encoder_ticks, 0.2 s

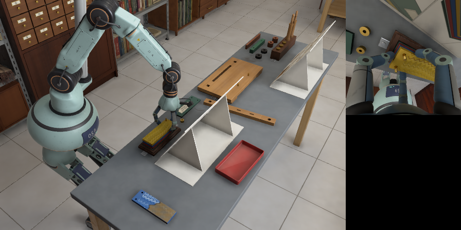R joints -11 20 110 -14 43 127, 415 53 49, -3 -14 -99, -27 -95 14, 55, tips 0 -30 145, 34 18 146, -33 18 146. Torso joints 195. Base. Camera 812 -952 1004, -27 72 -64, 94 34 -1
1922,2277,3305,1894,2540,3495,55,0,-30,145,34,18,146,-33,18,146,195,0,0,2048

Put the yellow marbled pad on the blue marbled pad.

1922,2278,3304,1894,2541,3495,61,0,-35,145,37,20,146,-36,20,146,195,0,0,2048
